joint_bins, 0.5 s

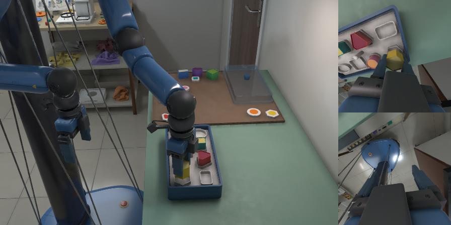R joints 4 -49 142 0 -93 -4, 150 -221 166, 0 0 -100, 0 -100 0, 94. L joints -46 33 52 0 -85 31, 456 -172 102, 0 0 -100, -25 -97 0, 42. Torso joints 812. Base. Camera 607 -883 793, -21 80 -56, 97 23 -3

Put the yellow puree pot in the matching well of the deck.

128 128 128 128 128 128 255 128 134 98 128 152 128 83 128 128 128 128
